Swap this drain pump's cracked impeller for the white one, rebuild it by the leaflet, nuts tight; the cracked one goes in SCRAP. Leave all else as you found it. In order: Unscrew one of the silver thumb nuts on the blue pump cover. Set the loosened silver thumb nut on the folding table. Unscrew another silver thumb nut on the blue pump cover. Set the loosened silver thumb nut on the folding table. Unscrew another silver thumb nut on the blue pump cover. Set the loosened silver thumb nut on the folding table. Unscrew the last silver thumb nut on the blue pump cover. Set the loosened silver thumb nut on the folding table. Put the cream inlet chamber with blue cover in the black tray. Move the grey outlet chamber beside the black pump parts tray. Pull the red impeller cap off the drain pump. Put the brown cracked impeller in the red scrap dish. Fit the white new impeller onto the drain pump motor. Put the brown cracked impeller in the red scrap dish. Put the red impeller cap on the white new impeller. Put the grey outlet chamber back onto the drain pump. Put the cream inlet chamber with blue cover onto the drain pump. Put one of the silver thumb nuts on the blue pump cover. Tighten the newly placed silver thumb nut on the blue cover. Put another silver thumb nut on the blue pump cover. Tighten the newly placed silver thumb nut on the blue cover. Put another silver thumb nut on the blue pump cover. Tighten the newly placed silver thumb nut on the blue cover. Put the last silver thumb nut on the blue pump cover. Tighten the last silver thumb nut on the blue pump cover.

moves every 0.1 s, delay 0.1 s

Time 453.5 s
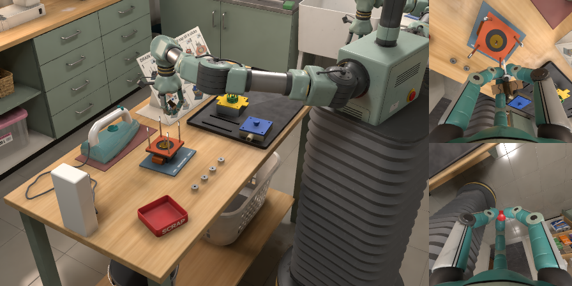C535 R655705719500600500600500508009t500488646i512507646m489506646e724658709 L462712608501600500441500581006t500518646i502499646m489493646e503649551

L487499486
hold
hold
hold
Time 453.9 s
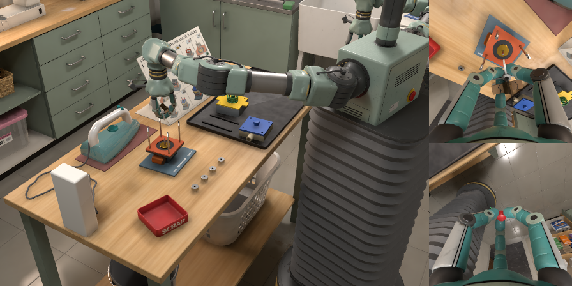C535 R655705719500600500600500508009t500488646i512507646m489506646e724658709 L457712604500600500444500583007t500518646i502499646m489493646e504649550

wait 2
L501498499
L501500499
Rt501505498i490494495m507498497 L500503498500500499500
L500510498501500499500
L500519498
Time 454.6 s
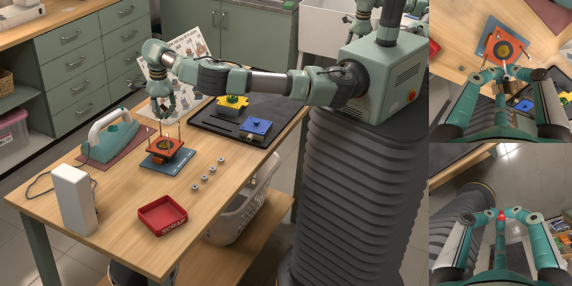C535 R655705719500600500600500508009t500488647i512507646m489506646e724658709 L457712603500600500444500583007t500518646i502499646m489493646e503649550

L501527498
L501534498
L501536499
L501536499
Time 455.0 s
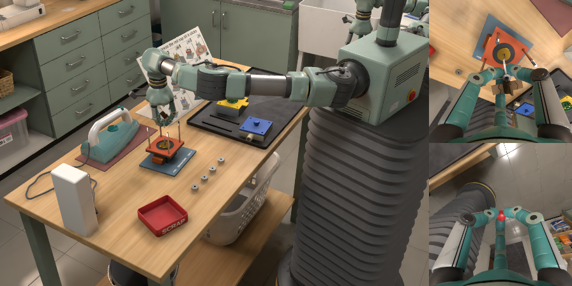C535 R655705719500600500600500508009t500488647i513507646m489506646e724658709 L457721603501600501444500583007t500518646i502499646m489493646e503653550

L501530499
L501523499
L501514499
hold
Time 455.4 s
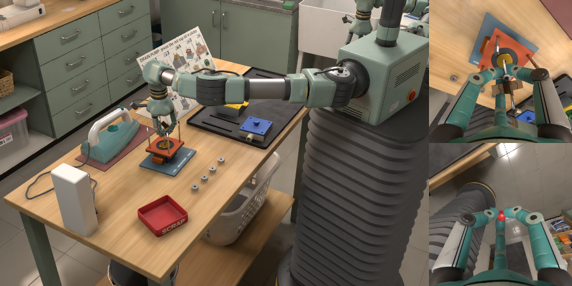C535 R655705719500600500600500508009t500488647i513507646m489506646e724658709 L457730603501600501444500583007t500518646i502499646m489493646e503658550

hold
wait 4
L502499500
hold
hold
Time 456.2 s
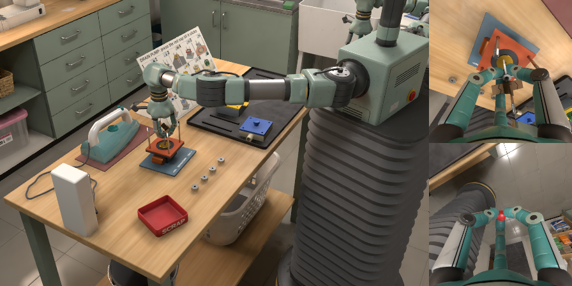C535 R655705719500600500600500508009t500488647i513507646m489506646e724658709 L457732603501600501444499583007t500518646i502499646m489493646e503659550

hold
hold
L501501498
L501503498499500500500
L501505498
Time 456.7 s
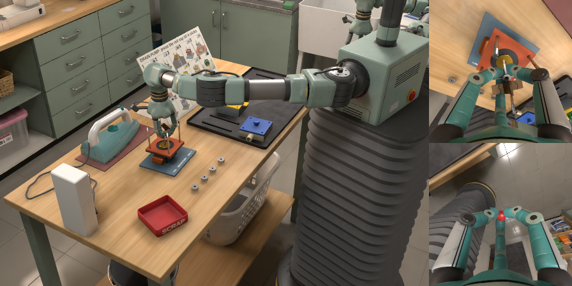C535 R655705719500600500600500508009t500488647i513507646m489506646e724658709 L457732603501600501444500583007t500518646i502499646m489493646e503659550

L501505498t500493497i491502495m509504495
L501506499
L501506499
L501506499
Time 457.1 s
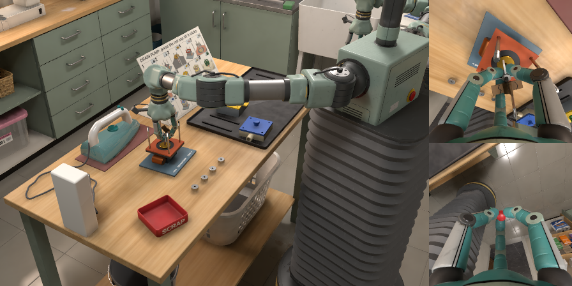C535 R655705719500600500600500508009t500488647i513507646m489506646e724658709 L457734603501600500444500583007t500518646i502498646m488493646e502660551

L501507499
L501508499i490504494m511506494
L501509499t500493497i488505493m512507493
L501508499t500494497i490504494m511506494
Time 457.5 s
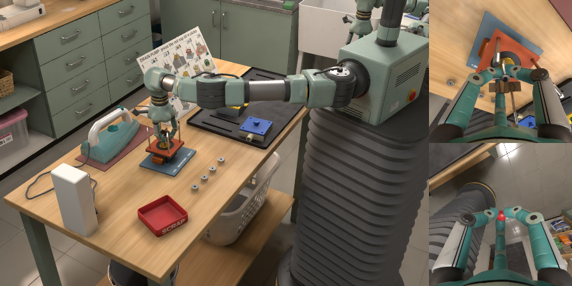C535 R655705719500600500600500508009t500488647i513507646m489506646e724658709 L457737603501600500444500583006t500517646i502498646m489493646e502661551

L501506499t500495498i491503495m509505495
L501506499
L501507499
L501507499
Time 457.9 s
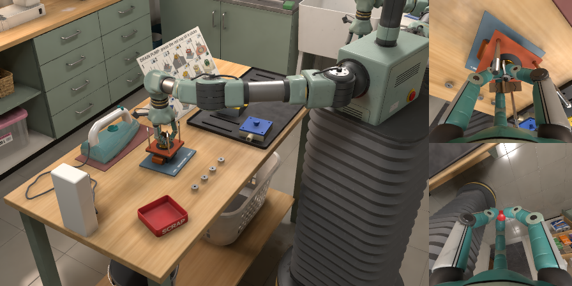C535 R655705719500600500600500508009t500488647i513507646m489506646e724658709 L457739603501600500444500583007t500517646i502498646m488493646e502662551

L501507499
hold
hold
hold
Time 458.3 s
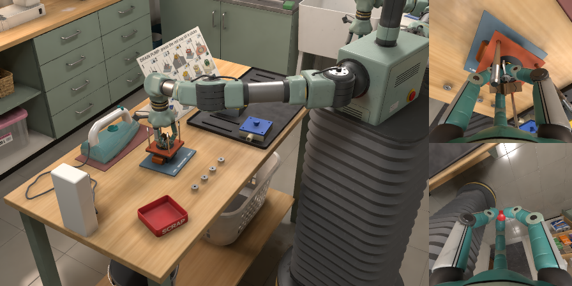C535 R655705719500600500600500508009t500488647i513507646m489506646e724658709 L457741603501600500444500583007t500517646i502498646m488493646e502664552

hold
hold
Lt500496498i493502496m507504496
Lt500499500i498501499m502501499
Lt500501500i501500500m499500500
